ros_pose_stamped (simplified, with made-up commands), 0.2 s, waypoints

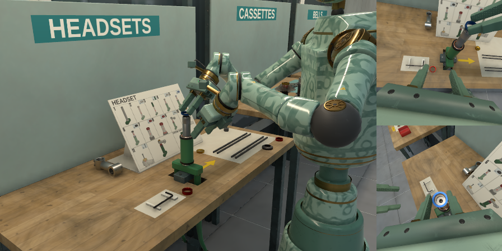R 531 81 1057, 52 49 -70, 69 -73 -1, 37. L 462 214 1023, 52 -39 -76, -61 -79 -1, 52. Base. Camera 355 1162 1349, 15 -94 -30, -99 -15 -1
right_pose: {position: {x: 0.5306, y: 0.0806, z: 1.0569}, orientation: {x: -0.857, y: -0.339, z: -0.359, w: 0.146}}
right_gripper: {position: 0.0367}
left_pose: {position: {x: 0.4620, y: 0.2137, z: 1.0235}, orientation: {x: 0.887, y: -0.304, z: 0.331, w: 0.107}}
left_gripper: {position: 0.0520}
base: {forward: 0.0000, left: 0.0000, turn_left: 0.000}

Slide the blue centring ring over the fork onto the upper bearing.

right_pose: {position: {x: 0.5300, y: 0.0806, z: 1.0529}, orientation: {x: -0.857, y: -0.339, z: -0.359, w: 0.146}}
right_gripper: {position: 0.0003}
left_pose: {position: {x: 0.4619, y: 0.2135, z: 1.0236}, orientation: {x: 0.887, y: -0.304, z: 0.331, w: 0.107}}
